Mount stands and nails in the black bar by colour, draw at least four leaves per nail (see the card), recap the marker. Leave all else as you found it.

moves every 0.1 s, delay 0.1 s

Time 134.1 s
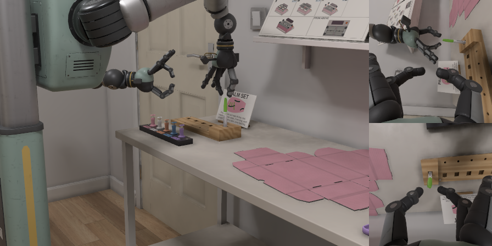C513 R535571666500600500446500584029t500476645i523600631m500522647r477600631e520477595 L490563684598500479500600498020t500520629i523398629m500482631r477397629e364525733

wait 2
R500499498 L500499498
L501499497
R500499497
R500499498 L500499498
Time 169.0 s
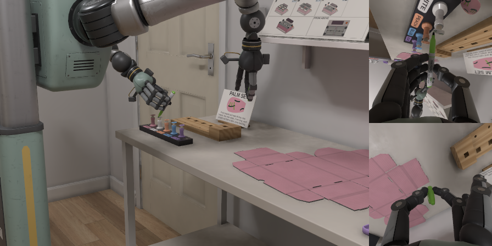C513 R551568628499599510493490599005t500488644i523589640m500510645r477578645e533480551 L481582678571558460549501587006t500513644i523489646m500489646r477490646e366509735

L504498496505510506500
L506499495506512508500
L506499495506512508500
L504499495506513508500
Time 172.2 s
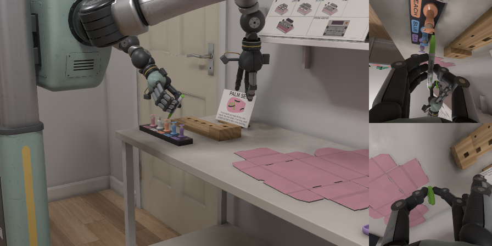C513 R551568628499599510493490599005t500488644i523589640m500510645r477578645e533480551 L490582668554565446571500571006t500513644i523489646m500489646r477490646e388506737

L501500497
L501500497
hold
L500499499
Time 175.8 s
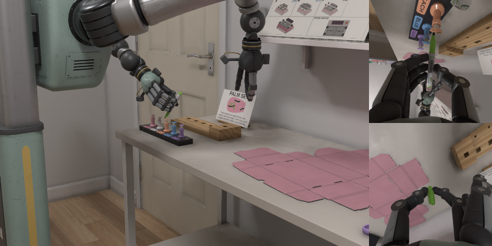C513 R551567628499599510493490599005t500488644i523589640m500510645r477578645e533480550 L487581668568559456555500584006t500513644i523489646m500489646r477490646e380509737

hold
hold
hold
hold
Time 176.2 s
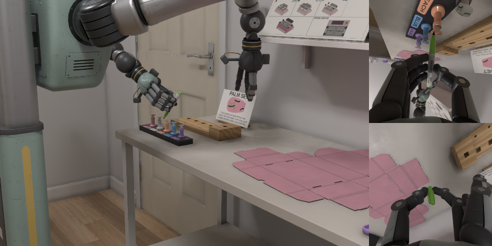C513 R551568628499599510493490599005t500488644i523589640m500510645r477578645e533480551 L487581669571557460549500587006t500513644i523489646m500489646r477490646e376511737

hold
L500499500
L502501499
L503503498
L503502498
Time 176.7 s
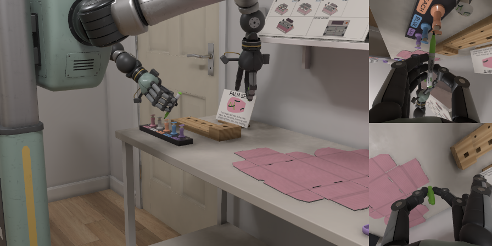C513 R551567628499599510493490599005t500488644i523589640m500510645r477578645e533480551 L488581669571557460549500587006t500513644i523489646m500489646r477490646e377511737

L502500498
L501499498
L501499499
L500499499
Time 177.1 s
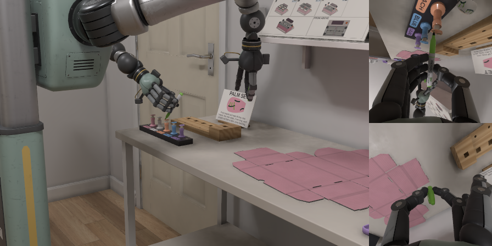C513 R551567628499599510493490599005t500488644i523589640m500510645r477578645e533480551 L489581668571557460549500587006t500513644i523489646m500489646r477490646e378511737

L498498500
L497497500r500520490
L497496500
L496498499
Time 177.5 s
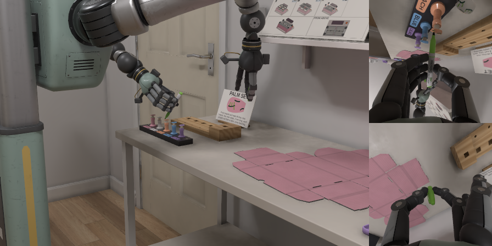C513 R551568628499599510493490599005t500488644i523589640m500510645r477578645e533480551 L488581669571557460549500587006t500513644i523489646m500489646r477490646e378511737

L496500499
L499502498
L502503497
L502502497
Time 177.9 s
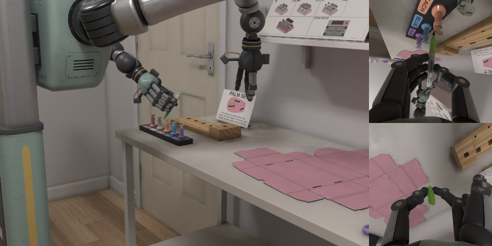C513 R551567628499599510493490599005t500488644i523589640m500510645r477578645e533480551 L487581668571557460549500587006t500513644i523489646m500489646r477490646e377511737

L501501497
L501500498
L501500498
L500499499
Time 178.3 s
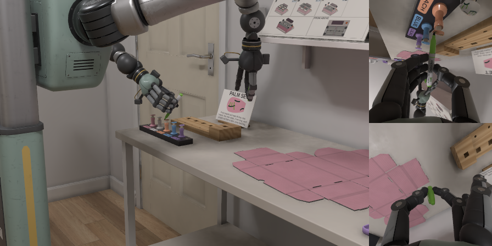C513 R551567628499599510493490599005t500488644i523589640m500510645r477578645e533480551 L488582668571557460549500587006t500513644i523489646m500489646r477489646e378511737

L499497500
L498496500
L498496500500501500500
L500497498502506503500
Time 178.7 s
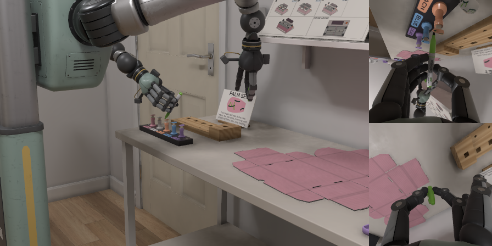C513 R551568628499599510493490599005t500488644i523589640m500510645r477578645e533480551 L488581668571558460549500587006t500513644i523489646m500489646r477489646e378511737

L504498497505510506500
Re500500502 L506499496506512508500e529482501
L506499495506512508500e531481500
L505499495507513508500
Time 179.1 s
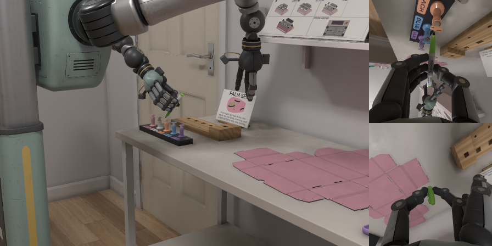C513 R551568628499599510493490599005t500488644i523589640m500510645r477578645e533480551 L489581667559566454561500579006t500513644i523489646m500489646r477489646e385506737

L503499495506512508500
L501499497504507505500
hold
hold
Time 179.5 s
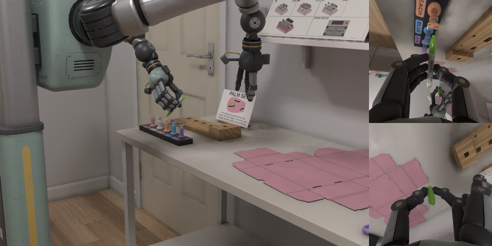C513 R551568628499599510493490599005t500488644i523589640m500510645r477578645e533480551 L491581665547574452572500570006t500513644i523489646m500489646r477489646e395500736

L499499499
L500499498
L504498492
L508497486
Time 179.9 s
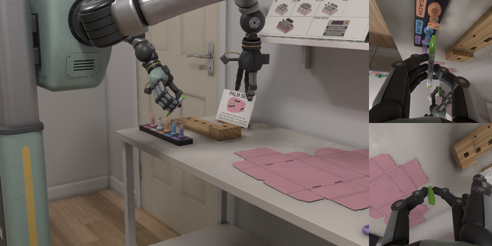C513 R551567628499599510493490599005t500488644i523589640m500510645r477578645e533480550 L491581665547574452572500570006t500513644i523489646m500489646r477489646e396500736

L511498481
L512500480
L510501483
L508501487
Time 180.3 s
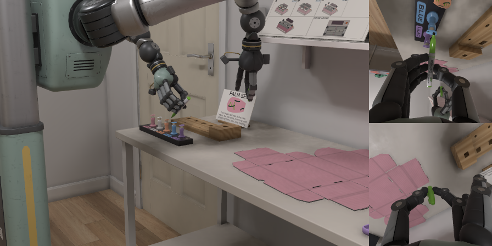C513 R551568628499599510493490599005t500488644i523589640m500510645r477578645e533480551 L496581657547574452572500570006t500513644i523489646m500489646r477489646e404500734

L504500492
hold
hold
hold
hold
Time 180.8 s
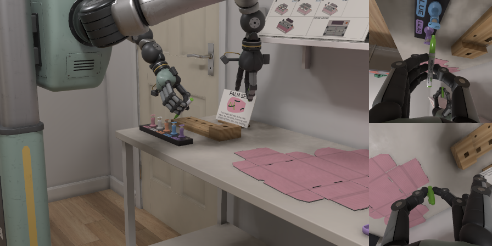C513 R551568628499599510493490599005t500488644i523589640m500510645r477578645e533480550 L497581654547574452572500570006t500513644i523489646m500489646r477489646e408501733

L498501505496501496500e489505503
L498502510492502492500e477513506
L497502509494502494500e481514505
Le493507502
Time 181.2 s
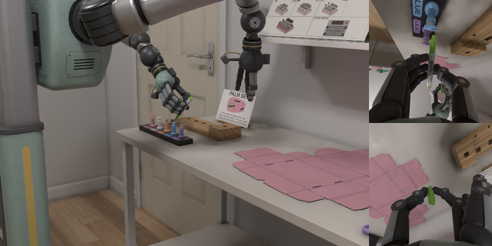C513 R551568628499599510493490599005t500488644i523589640m500510645r477578645e533480551 L497582657551568446573500569006t500513644i523489646m500489646r477489646e403503735

hold
hold
hold
hold
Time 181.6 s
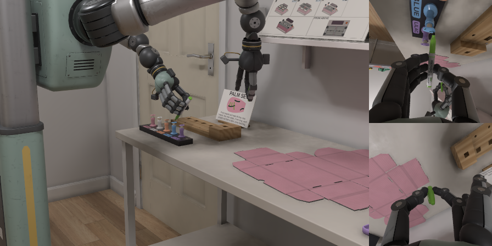C513 R551568628499599510493490599005t500488644i523589640m500510645r477578645e533480551 L497582657551567446573500568006t500513644i523489646m500489646r477489646e401505735

hold
L500501499
L501503497
L502503496
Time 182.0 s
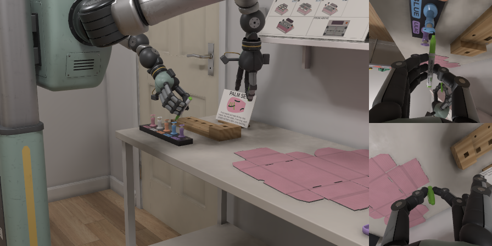C513 R551567628499599510493490599005t500488644i523589640m500510645r477578645e533480551 L497582657551567446573500568006t500513644i523489646m500489646r477489646e401505735

L501502497
L501500498
L501500498
hold
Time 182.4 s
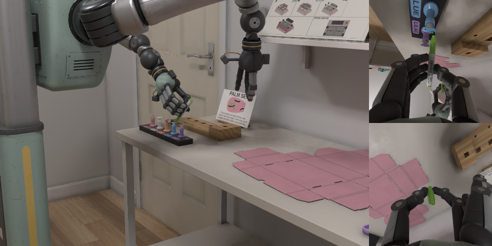C513 R551568628499599510493490599005t500488644i523589640m500510645r477578645e533480551 L498583656551567446573500568006t500513644i523489646m500489646r477489646e403506735

L499499499
L498497500
L498496501
L498496501
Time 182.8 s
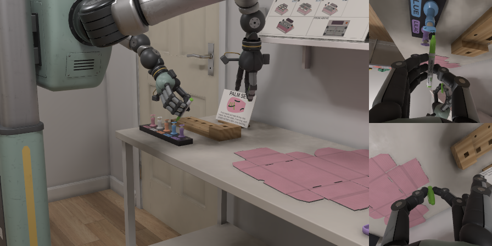C513 R551568628499599510493490599005t500488644i523589640m500510645r477578645e533480551 L498583656551567446573500568006t500513644i523489646m500489646r477489646e403505735

L497497501
L496499500
L497502498
L499504497
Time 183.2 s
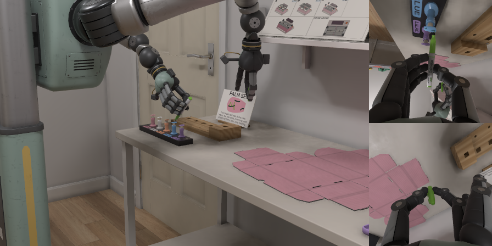C513 R551568628499599510493490599005t500488644i523589640m500510645r477578645e533480551 L497582657551567446573500568006t500513644i523489646m500489646r477489646e402505735

L501502497
L501500498
L501500498
L501500497
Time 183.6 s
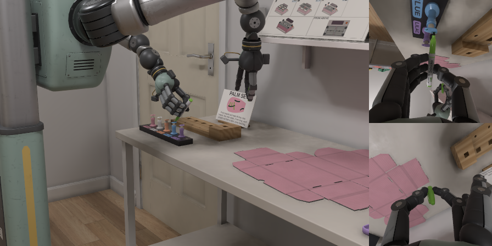C513 R551568628499599510493490599005t500488644i523589640m500510645r477578645e533480551 L497583656551567446573500568006t500513644i523489646m500489646r477489646e403506735

L500499498
L499497500
L498496501
L497496501
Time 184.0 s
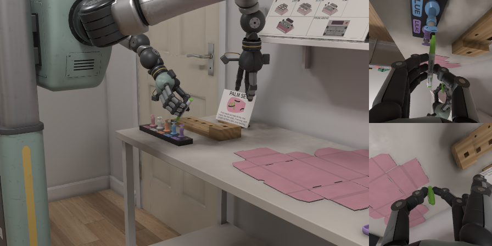C513 R551568628499599510493490599005t500488644i523589640m500510645r477578645e533480551 L498582655551567446573500568006t500513644i523489646m500489646r477489646e403506735

L496498501
L495499499
L497502498
L500503498
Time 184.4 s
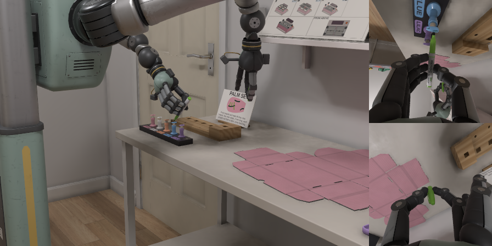C513 R551568628499599510493490599005t500488644i523589640m500510645r477578645e533480551 L496582656551567446573500568006t500513644i523489646m500489646r477489646e401505735

L502502498
L502501498
L501500498
L501500498
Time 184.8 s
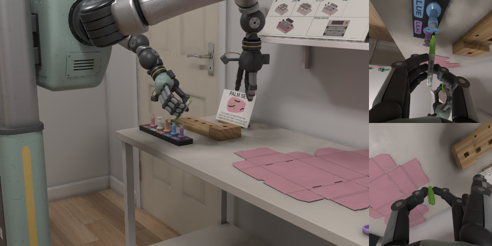C513 R551568628499599510493490599005t500488644i523589640m500510645r477578645e533480551 L497583655551567446573500568006t500513644i523489646m500489646r477489646e402506735

L500499499
L498498500
L497496501
L497495501499499499500
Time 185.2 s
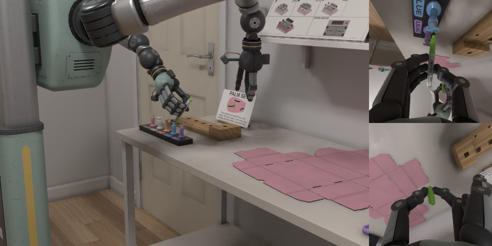C513 R551568628499599510493490599005t500488644i523589640m500510645r477578645e533480551 L497583655551567446573500568006t500513644i523489646m500489646r477489646e403506735

L495496502498494497500e488503503
L492498503496488495500e480508503
L490498504495486494500
L491497504495487494500
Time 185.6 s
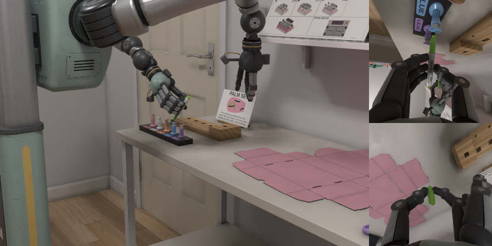C513 R551568628499599510493490599005t500488644i523589640m500510645r477578645e533480550 L495581657560562449565500576006t500513644i523489646m500489646r477489646e397507736

Rm500454461 L494498503497491496500
hold
hold
hold
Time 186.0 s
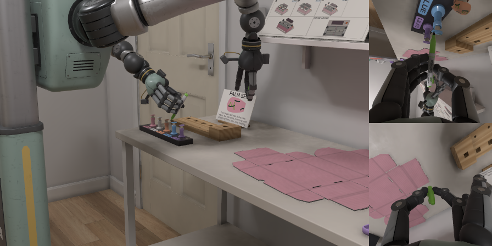C513 R551567628499599510493490599005t500488644i523589640m500510645r477578645e533480551 L493580658568557454556500583006t500513644i523489646m500489646r477489646e390511737

L500500499
L500501499
L501502499
L503503498
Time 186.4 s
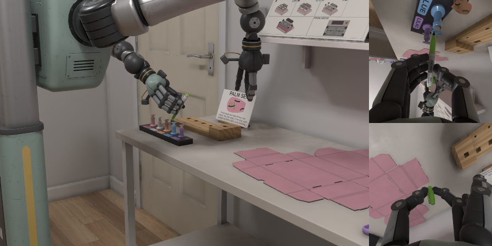C513 R551568628499599510493490599005t500488644i523589640m500510645r477578645e533480551 L494581658568557454556500583006t500513644i523489646m500489646r477489646e390511737

hold
L502500498
L501499498
L501499498
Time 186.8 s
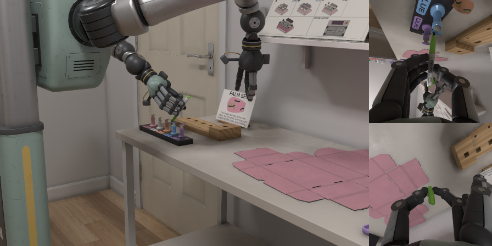C513 R551568628499599510493490599005t500488644i523589640m500510645r477578645e533480551 L495582657568558454556500583006t500513644i523489646m500489646r477489646e392512737

L500498499
L499498500
L497497500
L496496500
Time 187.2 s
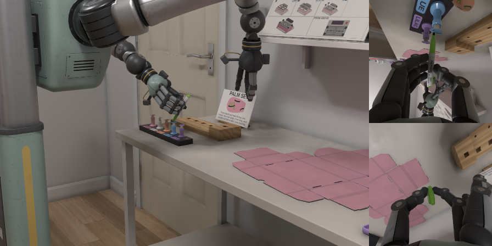C513 R551568628499599510493490599005t500488644i523589640m500510645r477578645e533480551 L495581657568558454556500583006t500513644i523489646m500489646r477489646e392512737

L496498500
L496501499
L498503498
L501503497
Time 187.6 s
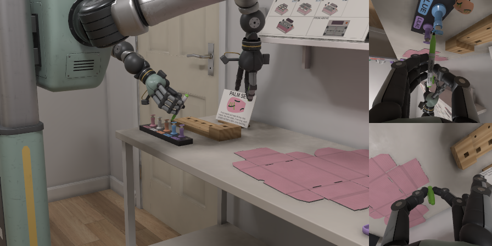C513 R551568628499599510493490599005t500488644i523589640m500510645r477578645e533480551 L494581657568557454556500583006t500513644i523489646m500489646r477489646e391512737

L502502497
L502500498
L502500498
L502500498
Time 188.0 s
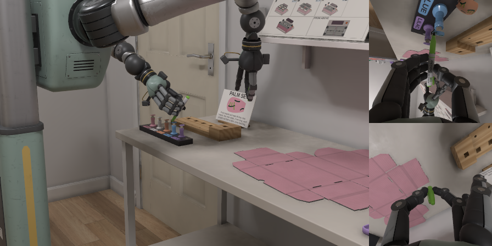C513 R551567628499599510493490599005t500488644i523589640m500510645r477578645e533480551 L494582657568558454556500583006t500513644i523489646m500489646r477489646e392512736

L500499499
L498497500
L498496501
L498496501500501500500
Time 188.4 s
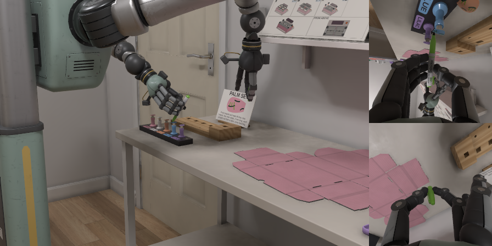C513 R551568628499599510493490599005t500488644i523589640m500510645r477578645e533480551 L495581656568558454556500583006t500513644i523489646m500489646r477489646e392512736

L500497499502504503500
L504499497505507506500
L506499495506508507500
L506499495507508508500
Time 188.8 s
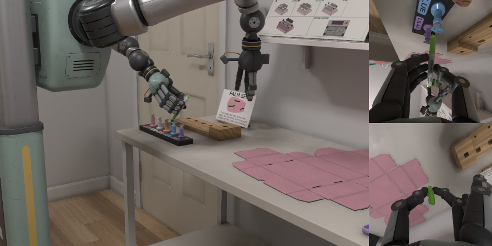C513 R551567628499599510493490599005t500488644i523589640m500510645r477578645e533480551 L495581656561563452562500578006t500513644i523489646m500489646r477489646e395509736

L505499496507509508500
L504499496506508507500
L502499497504505505500
hold
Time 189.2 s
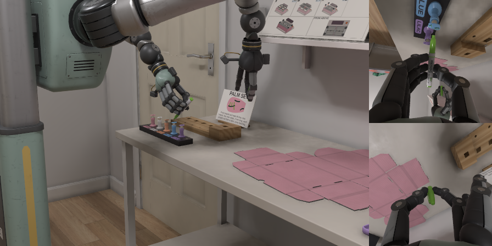C513 R551568628499599510493490599005t500488644i523589640m500510645r477578645e533480551 L497581655549573452570500571006t500513644i523489646m500489646r477489646e406502734

hold
hold
L503498493e508497498
L508497486e518496494
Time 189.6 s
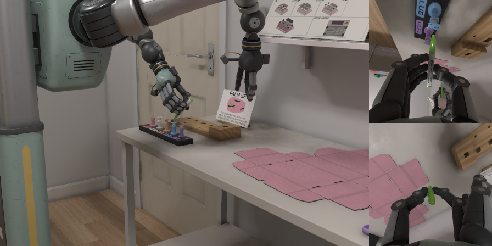C513 R551567628499599510493490599005t500488644i523589640m500510645r477578645e533480550 L498581654547574452571500570006t500513644i523489646m500489646r477489646e408501733

L512498481
L512500480
L510501482
L507501486
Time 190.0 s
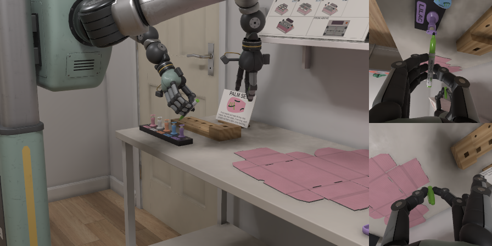C513 R551568628499599510493490599005t500488644i523589640m500510645r477578645e533480551 L503581646547574452571500570006t500513644i523489646m500489646r477489646e417500730

L503501493
hold
L499499500
hold
L499499501499500499500
